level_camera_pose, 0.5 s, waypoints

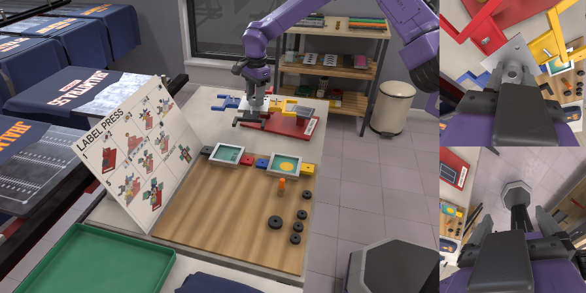R 614 304 1061, 0 100 0, 94 0 35, 94. L 101 522 980, 1 100 0, 53 -1 -85, 40. Base. Camera 693, -2 59 81, 100 4 0
R654576515500600500594500535094 L525631495501600500553499415040 B500500500

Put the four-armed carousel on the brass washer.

L538628526500600500535500406030
